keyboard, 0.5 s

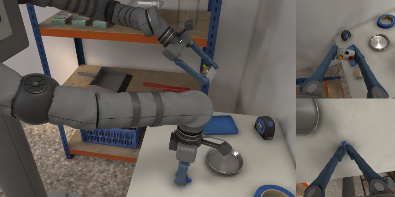R 93 600 479, -5 100 1, -22 0 -98, 8. L 197 407 746, 76 61 -24, -54 38 -75, 49. Camera 614, 0 56 83, 100 0 0

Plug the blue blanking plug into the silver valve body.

R> z3 L> x10
